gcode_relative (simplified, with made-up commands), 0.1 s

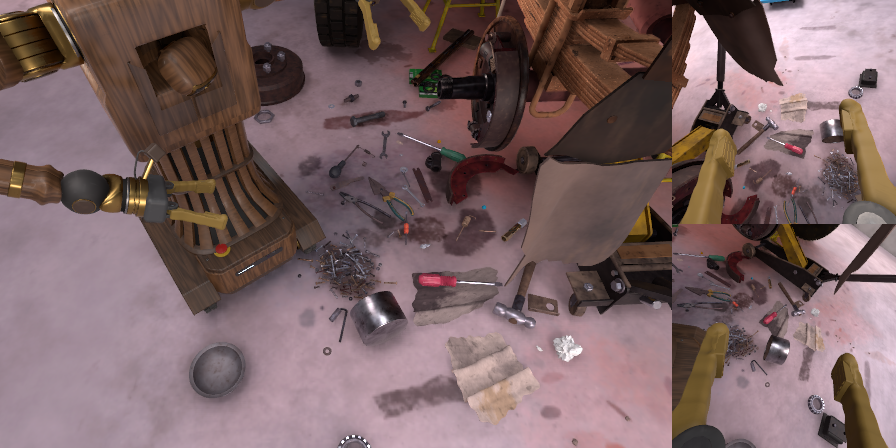R 394 -87 587, 27 84 -47, 96 -22 17, 100. L 380 359 769, 83 -6 -56, -10 -99 -4, 100. Camera 948 -193 1190, -50 35 -80, 58 81 -1

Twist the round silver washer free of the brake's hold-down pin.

T1 G91 G1 X0.6 Y-1.3 Z0.0 A0.0 B0.1 C0.0 S100.0
T2 G91 G1 X-0.1 Y-0.2 Z-0.5 A-0.1 B0.0 C0.0 S97.0
